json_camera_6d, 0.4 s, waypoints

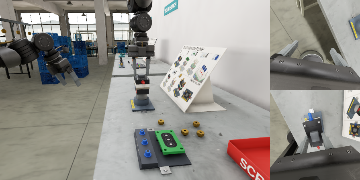R 28 -79 724, 2 96 29, 100 -4 9, 44. L -306 -33 758, 34 78 52, 80 5 -59, 110. Base. Camera 298, -2 -96 -29
{"right": {"position": [0.028, -0.079, 0.724], "rotation": [-0.097, -0.288, 0.953, 0.995, -0.044, 0.088], "gripper": 0.044}, "left": {"position": [-0.306, -0.033, 0.758], "rotation": [0.489, -0.621, 0.613, 0.804, 0.049, -0.592], "gripper": 0.110}, "base": [0.000, 0.000, 0.000]}

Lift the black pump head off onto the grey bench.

{"right": {"position": [0.028, -0.073, 0.726], "rotation": [-0.095, -0.295, 0.951, 0.995, -0.051, 0.084], "gripper": 0.000}, "left": {"position": [-0.307, -0.033, 0.758], "rotation": [0.488, -0.621, 0.613, 0.804, 0.048, -0.592], "gripper": 0.110}, "base": [0.000, 0.000, 0.000]}
